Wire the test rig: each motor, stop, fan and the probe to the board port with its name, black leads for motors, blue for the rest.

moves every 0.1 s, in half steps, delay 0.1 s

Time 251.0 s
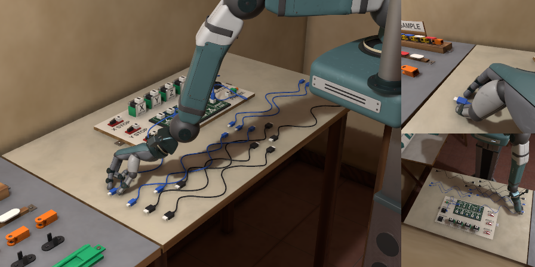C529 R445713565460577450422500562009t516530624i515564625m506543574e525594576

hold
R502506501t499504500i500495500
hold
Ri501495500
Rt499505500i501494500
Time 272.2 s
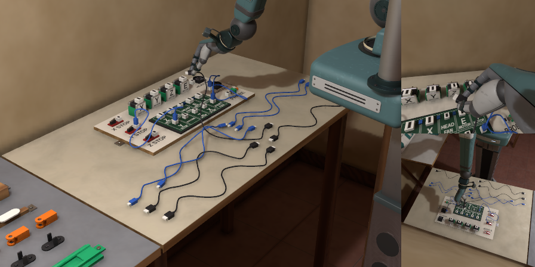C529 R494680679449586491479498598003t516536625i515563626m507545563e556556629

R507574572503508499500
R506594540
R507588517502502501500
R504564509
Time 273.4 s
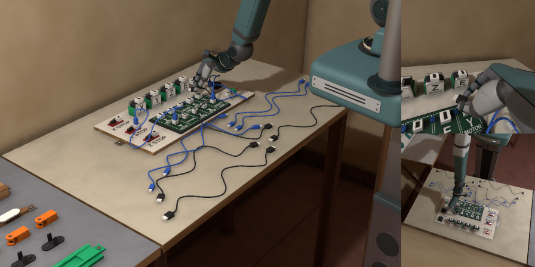C529 R496701692449586494485498599003t515535624i515563625m507544565e555579640

hold
hold
R496510500
R492520498
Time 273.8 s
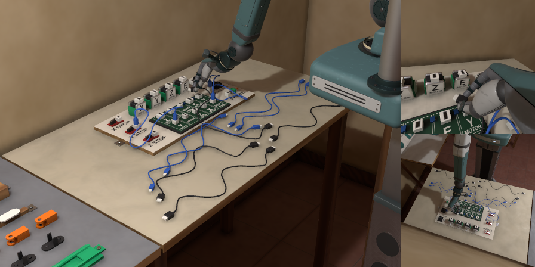C529 R496701692449586494485498599003t515535624i515563625m507544565e555579640

R492524498500498500500
R494520499
R496518500
R500516500
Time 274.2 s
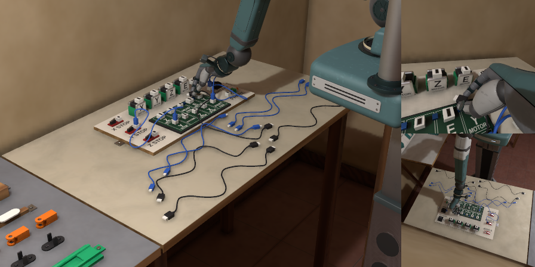C529 R494706692449586494484498599003t516536624i515563625m507544565e553583640

R500516500t499508498i501492498
R503516499i501491498m500501499
Rt498510497i501489497m500501498
Rt498510497i502488497
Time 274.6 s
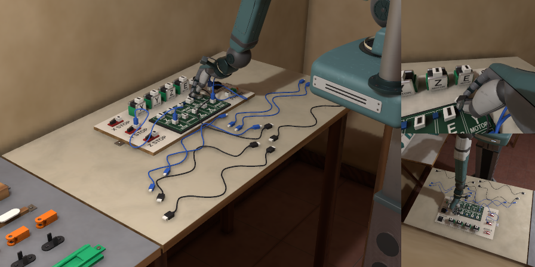C529 R494707692449586494484497599003t517536624i515563626m507545565e553584640

R502506501t497511496i502486496
R502494501499498497500
R507484499505492491500i502487496m500500499
R513476498510484485500t499512496
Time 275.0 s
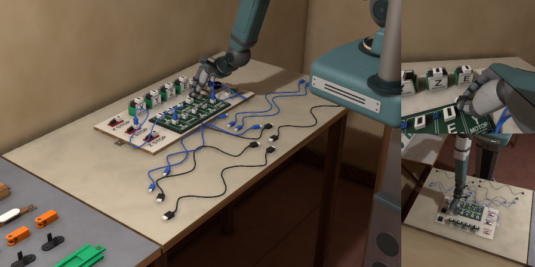C529 R494706692450587493483498599003t515536624i515563625m507545563e553583640

R513472500517478482500t500508498i501491498
R512476499518476480500t501505499i501494499m499500500
R506484501518476480500m499499502
R505490503518476480500t501506498i501494498
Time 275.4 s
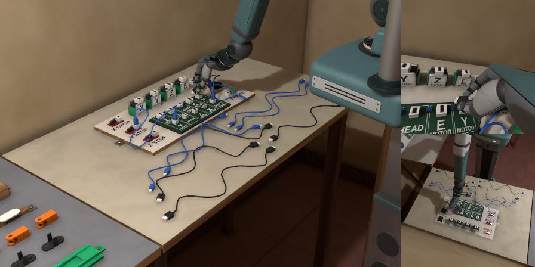C529 R497701692463593497468490594004t514535625i515563626m507545563e555578640

R504494505518476483500m500499502
R503496504518476483500
R503498504520476484500
R503496504520476484500
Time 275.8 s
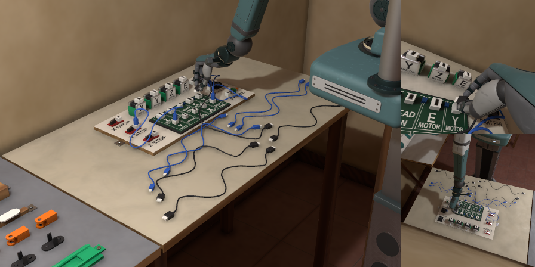C529 R498700693475597504450484585003t515535624i515563625m506544565e555576639

R505498503520476484500
R505500503522476484500
R506500501521478486500
R506502501517482489500
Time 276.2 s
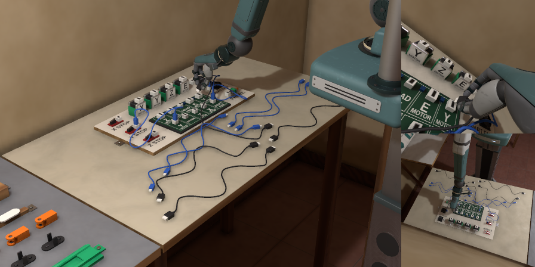C529 R500700694485598516435478573003t515535624i515563625m506544565e555575639

R504500500511490492500
hold
hold
R500500500500500500500
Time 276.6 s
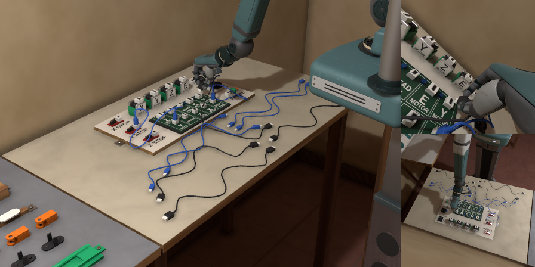C529 R501700694488597521429477567003t515535624i515563625m506544565e555575639

hold
R497502496t501507498i501493498
R495506493500498500500
R494508494
R496510498m500501500
R501506503
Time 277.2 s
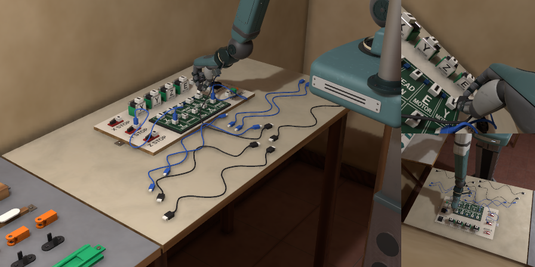C529 R500701693488597521429477566003t515535624i515563625m506544565e554576639

R503504504
R503502506500502500500
R503502506
R506502501
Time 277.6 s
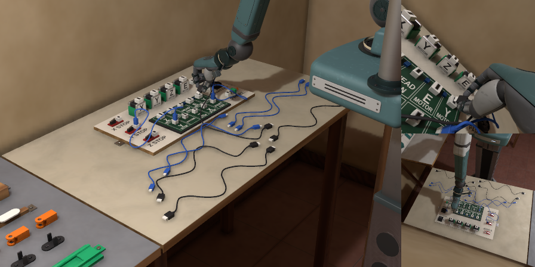C529 R500702694488597521429477566004t515535624i515563625m506545565e554577639

R510502494
R502502496
R494502503
R497502501
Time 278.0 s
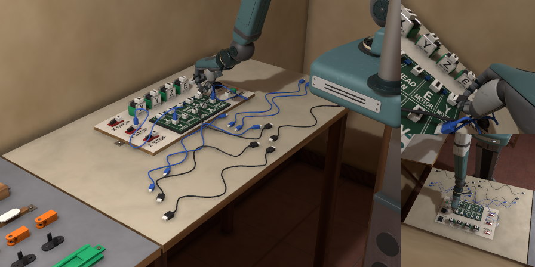C529 R501702693488597521429476567004t516535624i515563625m506545565e555577640

R504502493
R499502497t500509498i501492498
R492502502500500500500t500507498i501493498
R496502500t500508498i501491498m500500499
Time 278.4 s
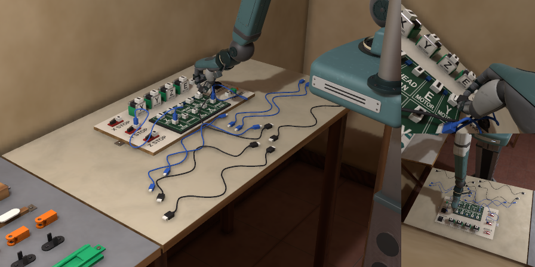C529 R501703693488597521429476566003t515535624i515563625m506545565e554577639

R504502493t501510497i502490497
R503504495t502511497i502489497
R498504499t501512496i502487496m500500499
R494504499494498494500t501513496i502486496
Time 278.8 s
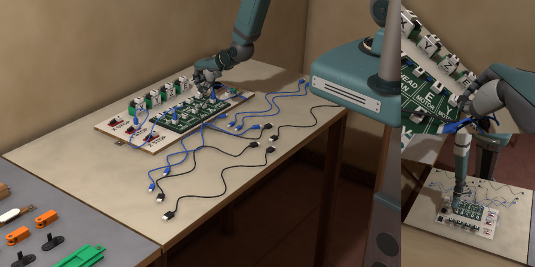C529 R501703693488597521429476566003t515536624i516563625m506545564e554577639

R492504498490498490500i502485495
R490504497487498486500t502513496
R488504496485498485500
R487504495483498484500
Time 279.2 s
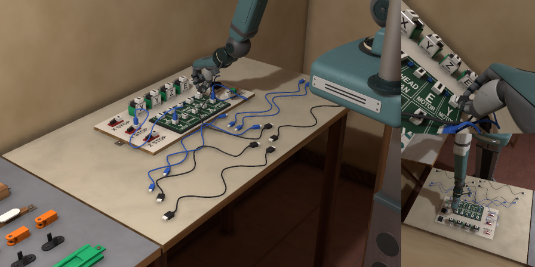C529 R500702693493598516427484567002t514536624i515563625m506545563e554576639

R488506493484500487500
R492506494483510498500
R497506494486516506500
R498508495495506502500
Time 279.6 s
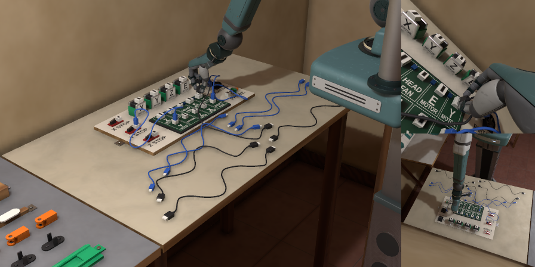C529 R498702692500600505428496569003t514536624i515562625m506545563e554576638

R497508496504490493500
R498510499503492495500
R499510502500502500500
R499510502
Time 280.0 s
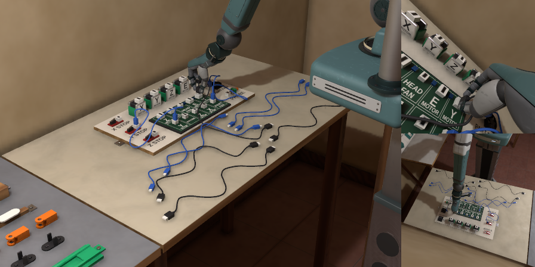C529 R498703692500600505428497569003t514536624i515562625m506545563e553576638

R500510500497502501500
hold
R498508499
Rt503518493i503482494
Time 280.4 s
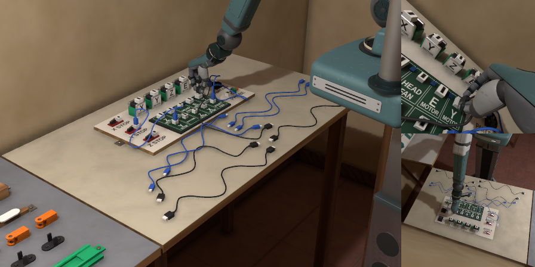C529 R498703692499600504429497571003t514536624i515562625m506545563e553577638

R496510498501498498500t505531486i506471487m500500501
R495510497501496498500t507540477i508462478
R495512497502494496500t507541477i508461478
R496514498502492496500m500501500
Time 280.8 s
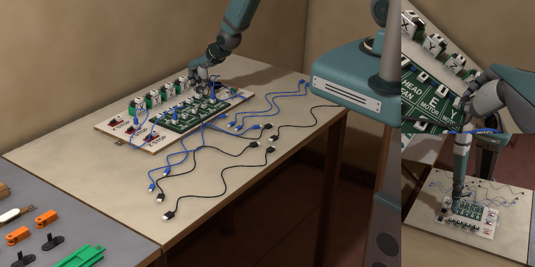C529 R498703692500600504428497570001t514536624i515561625m506544563e553577638

R498516499499502502500
R498516499494510506500m500500499
R499516497497502501500
R499516497503492495500
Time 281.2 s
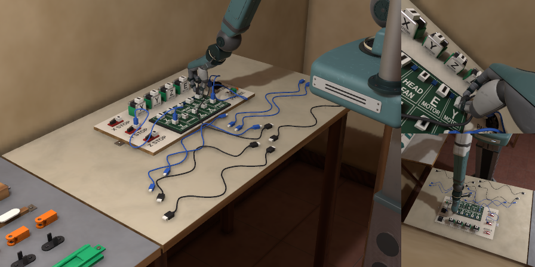C529 R498704692499600504429496570001t513537624i516561625m506545563e553578639

R499520497
R499522497497502501500
hold
hold
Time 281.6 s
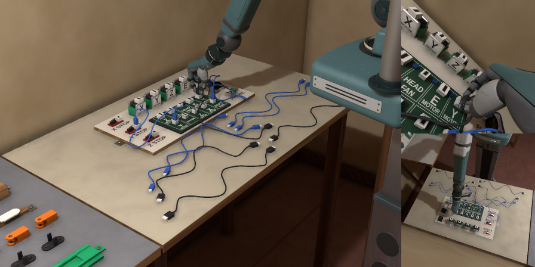C529 R498704692500600506427496569001t514537624i516562625m507545563e553578639

hold
R500512500502496496500t507536481i507464481m500500501
R503504504503494495500t504519492i503479492m500498503
R503500504t502498499i500498499m500500506
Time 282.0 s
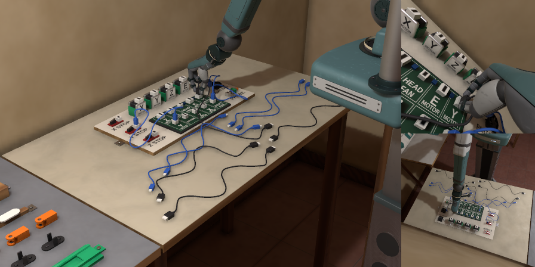C529 R498704692501600506427496568001t514537624i516561625m507545563e553578639

R501492503501498498500t501490500i500505500m500499507
R502478501t501490500i500506500m500500507
R503460499t500490501i500506501
R502440496t500495501i500502501m500500503
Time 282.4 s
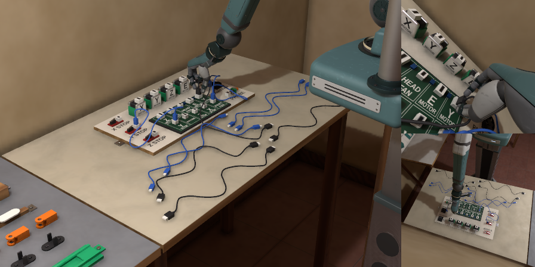C529 R498701693502600507426497567012t516528624i516566625m507543571e554576638

R505426491499502502500t499497500m500500503
R516414479495508504500t499500500
R529412463494512508500t500501500
R547434441489518512500t500502500
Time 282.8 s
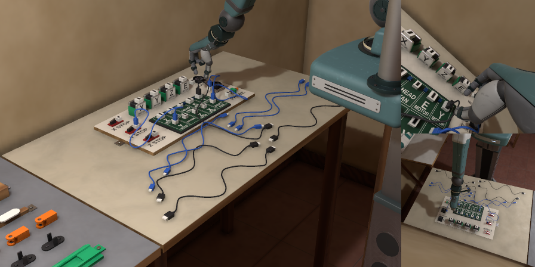C529 R500686690500600505428496570016t515524624i516568626m507543574e557563635

R559464423487524516500t500502500
R569488412483528518500
R570500411483528518500
R570516411483528518500
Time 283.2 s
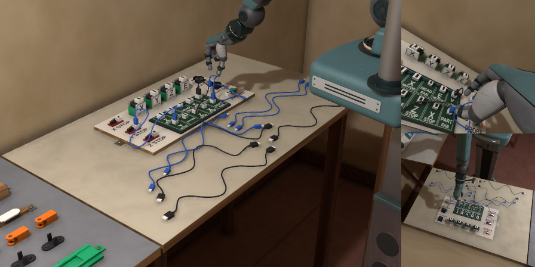C529 R512679674488599497442495581014t515526624i516567626m507543574e563549628

R567532413485526519500
R558556425487522516500
R546576439489518512500
R536578453491514509500
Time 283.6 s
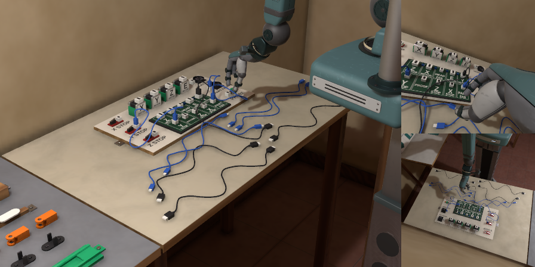C529 R525687657475596491457497590014t515527624i516567626m507543574e562549628

R527564467494510508500
R514536482
R506514494
R500502500498500499500
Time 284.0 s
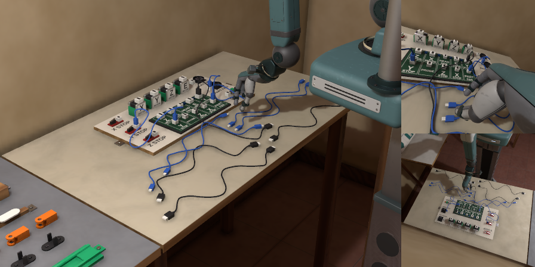C529 R529697651470595489463499593014t515527624i516567626m507543574e557561633

hold
hold
R494500520503494495500i500498500
R485500542506490489500t500507499i500492498m500500499
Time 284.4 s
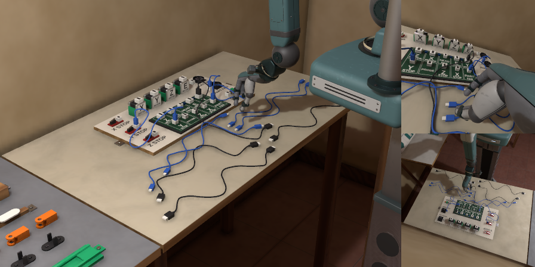C529 R529697651471595489463499593014t515527624i516567626m507543574e557561633

R478508558508486484500t500503500i500497500m499500500
R478518563509482482500t501509498i501490498m500500499
R480528555508484484500t500499500i500501500m500500501
R486530543506488489500i500502500
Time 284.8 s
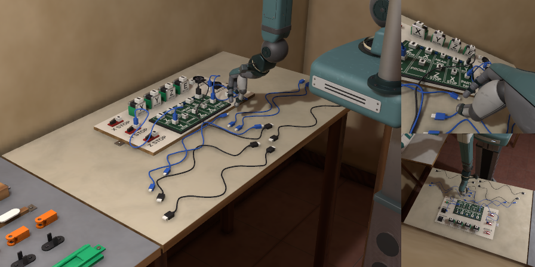C529 R525700663482598492453499588004t516532624i516560625m506543574e558561635

R494522524504494493500i499505501
hold
hold
R500498500
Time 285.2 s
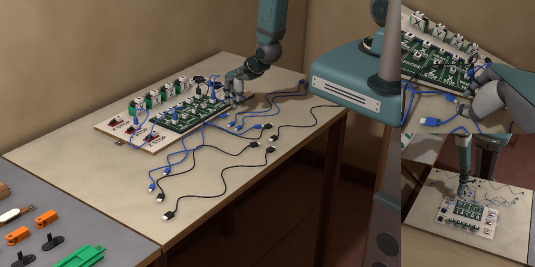C529 R524704667487599493449499586009t515530624i515564625m507543575e558566637

R498500499500500500500
R489508494501496498500
R481518490502490496500
R479526489502490496500
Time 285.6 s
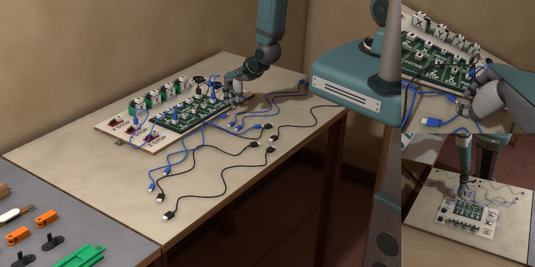C529 R522705666487599493447499585009t515529624i515564625m507543575e557566637

R484528492501492498500
R492524494
R497514496
R500508500
